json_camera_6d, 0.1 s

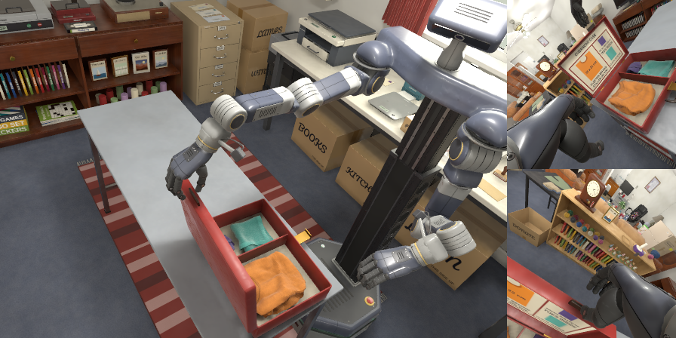R -168 58 951, -9 70 71, -85 31 -42, 30, tips 15 24 124, 21 69 125, 4 69 125, -13 70 122, -27 72 109. L 323 291 994, -27 71 65, 96 12 27, 45, tips 15 -17 124, 21 -77 125, 4 -77 125, -13 -77 122, -27 -79 109. Base. Camera 1120, 13 -72 -68
{"right": {"position": [-0.168, 0.058, 0.951], "rotation": [0.514, 0.640, -0.571, -0.853, 0.310, -0.420], "gripper": 0.030, "thumb": [0.015, 0.024, 0.124], "index": [0.021, 0.069, 0.125], "middle": [0.004, 0.069, 0.125], "ring": [-0.013, 0.070, 0.122], "little": [-0.027, 0.072, 0.109]}, "left": {"position": [0.323, 0.291, 0.994], "rotation": [-0.116, -0.697, 0.708, 0.955, 0.117, 0.272], "gripper": 0.045, "thumb": [0.015, -0.017, 0.124], "index": [0.021, -0.077, 0.125], "middle": [0.004, -0.077, 0.125], "ring": [-0.013, -0.077, 0.122], "little": [-0.027, -0.079, 0.109]}, "base": [0.000, 0.000, 0.000]}

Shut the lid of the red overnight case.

{"right": {"position": [-0.168, 0.059, 0.953], "rotation": [0.513, 0.641, -0.571, -0.853, 0.310, -0.419], "gripper": 0.030, "thumb": [0.015, 0.024, 0.124], "index": [0.021, 0.068, 0.125], "middle": [0.004, 0.070, 0.125], "ring": [-0.013, 0.070, 0.122], "little": [-0.027, 0.072, 0.109]}, "left": {"position": [0.323, 0.291, 0.994], "rotation": [-0.116, -0.697, 0.708, 0.955, 0.117, 0.272], "gripper": 0.045, "thumb": [0.015, -0.017, 0.124], "index": [0.021, -0.077, 0.125], "middle": [0.004, -0.077, 0.125], "ring": [-0.013, -0.077, 0.122], "little": [-0.027, -0.079, 0.109]}, "base": [0.000, 0.000, 0.000]}
